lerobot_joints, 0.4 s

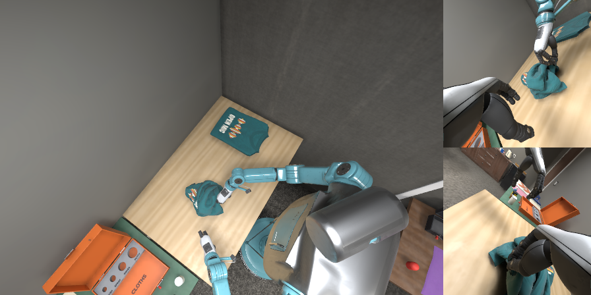R joints 27 8 -42 70 50 -56 -49, 428 0 120, 2 3 -100, 27 96 4, 0, tips 14 35 125, 21 48 125, 4 52 125. L joints -1 51 -33 118 21 -40 27, 374 224 187, 14 -7 -99, -90 41 -15, 62, tips 15 -9 125, 21 -85 126, 4 -86 125. Torso joints 500. Base. Camera 279 205 1385, 25 -34 -91, -83 -55 -2
{"right_j1.pos": 27.2, "right_j2.pos": 7.6, "right_j3.pos": -41.9, "right_j4.pos": 70.1, "right_j5.pos": 50.4, "right_j6.pos": -56.5, "right_j7.pos": -48.9, "right_grip.pos": 0, "right_thumb_x.pos": 14.4, "right_thumb_y.pos": 34.8, "right_thumb_z.pos": 124.8, "right_index_x.pos": 21.4, "right_index_y.pos": 48.0, "right_index_z.pos": 124.9, "right_middle_x.pos": 3.6, "right_middle_y.pos": 51.6, "right_middle_z.pos": 125.2, "left_j1.pos": -0.8, "left_j2.pos": 51.2, "left_j3.pos": -33.4, "left_j4.pos": 117.6, "left_j5.pos": 20.5, "left_j6.pos": -40.1, "left_j7.pos": 27.2, "left_grip.pos": 64, "left_thumb_x.pos": 15.2, "left_thumb_y.pos": -8.9, "left_thumb_z.pos": 124.8, "left_index_x.pos": 21.1, "left_index_y.pos": -85.3, "left_index_z.pos": 125.7, "left_middle_x.pos": 4.2, "left_middle_y.pos": -85.7, "left_middle_z.pos": 125.4, "t1.pos": 499.8, "forward.pos": 0.0, "left.pos": 0.0, "turn_left.pos": 0.0}

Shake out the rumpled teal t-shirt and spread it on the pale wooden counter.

{"right_j1.pos": 28.6, "right_j2.pos": 13.4, "right_j3.pos": -41.1, "right_j4.pos": 86.9, "right_j5.pos": 50.4, "right_j6.pos": -60.5, "right_j7.pos": -34.7, "right_grip.pos": 0, "right_thumb_x.pos": 20.9, "right_thumb_y.pos": 78.5, "right_thumb_z.pos": 100.2, "right_index_x.pos": 17.7, "right_index_y.pos": 20.6, "right_index_z.pos": 108.8, "right_middle_x.pos": 5.2, "right_middle_y.pos": 37.5, "right_middle_z.pos": 117.2, "left_j1.pos": -7.5, "left_j2.pos": 61.5, "left_j3.pos": -28.5, "left_j4.pos": 119.0, "left_j5.pos": 24.2, "left_j6.pos": -22.4, "left_j7.pos": 27.4, "left_grip.pos": 64, "left_thumb_x.pos": 15.3, "left_thumb_y.pos": -8.5, "left_thumb_z.pos": 124.8, "left_index_x.pos": 21.1, "left_index_y.pos": -85.5, "left_index_z.pos": 125.7, "left_middle_x.pos": 4.2, "left_middle_y.pos": -85.2, "left_middle_z.pos": 125.3, "t1.pos": 499.6, "forward.pos": -0.1, "left.pos": 0.1, "turn_left.pos": 0.0}
